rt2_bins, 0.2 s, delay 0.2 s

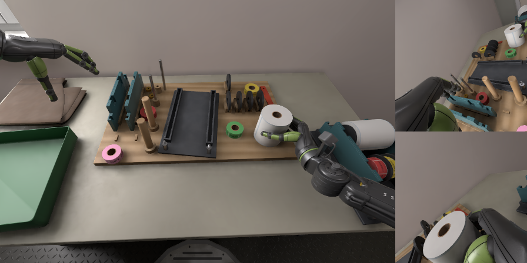R 491 -245 81, 65 69 -31, 73 -68 0, 84, tips 14 -2 124, 20 97 126, 4 97 125, -13 98 122, -28 94 107. L 488 311 249, 7 -18 -98, -70 69 -18, 96, tips 15 12 123, 21 -106 124, 4 -106 125, -13 -107 122, -28 -104 102. Base. Head 0 52. Camera 97 0 546, 62 0 -78, 0 -100 0

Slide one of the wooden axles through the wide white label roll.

0 131 133 143 111 133 129 71 129 128 128 128 128 128 128 128 128 128 128 128 128 128 128 128 128 128 128 128 128 0 128 128 128 128 128 128 128 128 128 128 128 128 128 128 128 128 128 128 128 128
